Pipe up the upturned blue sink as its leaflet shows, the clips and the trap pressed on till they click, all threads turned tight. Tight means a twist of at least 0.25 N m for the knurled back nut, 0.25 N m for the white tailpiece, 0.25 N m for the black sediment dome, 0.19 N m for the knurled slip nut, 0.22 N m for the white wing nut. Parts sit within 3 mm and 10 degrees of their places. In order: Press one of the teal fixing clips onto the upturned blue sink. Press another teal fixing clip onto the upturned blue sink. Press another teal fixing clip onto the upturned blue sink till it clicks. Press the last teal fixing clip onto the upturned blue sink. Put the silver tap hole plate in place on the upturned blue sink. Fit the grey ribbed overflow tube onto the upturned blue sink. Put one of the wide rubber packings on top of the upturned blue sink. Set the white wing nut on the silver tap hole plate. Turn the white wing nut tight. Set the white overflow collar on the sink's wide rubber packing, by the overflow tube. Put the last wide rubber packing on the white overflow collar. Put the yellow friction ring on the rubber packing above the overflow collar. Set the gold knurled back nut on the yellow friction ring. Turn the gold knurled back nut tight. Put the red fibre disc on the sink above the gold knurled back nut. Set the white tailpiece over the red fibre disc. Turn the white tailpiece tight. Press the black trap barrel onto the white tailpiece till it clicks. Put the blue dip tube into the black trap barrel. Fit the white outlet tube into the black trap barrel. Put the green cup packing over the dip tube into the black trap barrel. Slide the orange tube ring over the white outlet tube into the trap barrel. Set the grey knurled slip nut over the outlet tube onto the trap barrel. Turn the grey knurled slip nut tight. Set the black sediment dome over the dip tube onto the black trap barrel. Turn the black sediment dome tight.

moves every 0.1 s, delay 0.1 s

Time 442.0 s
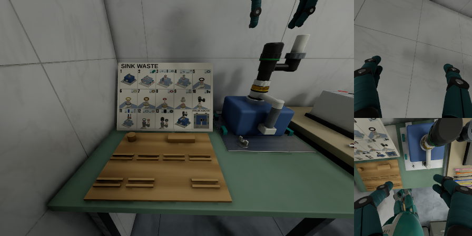C529 R558484343499600501600501495084t500449646i512550647m488550647e614447297 L462348279423509564521597511126t500575645i512426647m488426647e494416241 E473529

done
